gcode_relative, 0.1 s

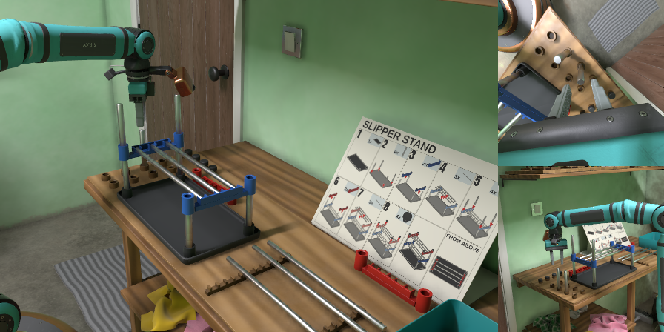R 478 397 171, -1 0 -100, 15 99 0, 38. Base. Camera 428 -1048 671, 23 88 -41, 97 -25 2

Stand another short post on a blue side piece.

G91 G1 X0.2 Y0.3 Z-5.4
